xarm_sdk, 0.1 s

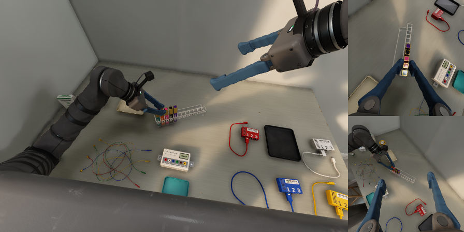R 420 -93 399, 46 50 -73, 85 -50 19, 124. L 459 114 124, 24 -55 -80, -92 -40 0, 15. Camera 90 9 635, 55 7 -83, 13 -99 0
right.set_servo_cartesian([419.8, -93.1, 399.3, 165.5, -40.9, 69.3])
right.set_gripper_position(850)
left.set_servo_cartesian([458.6, 114.3, 123.5, 179.9, -37.0, -66.4])
left.set_gripper_position(103)

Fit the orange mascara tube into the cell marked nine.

left.set_servo_cartesian([458.6, 114.3, 152.5, 180.0, -37.0, -66.4])
left.set_gripper_position(82)
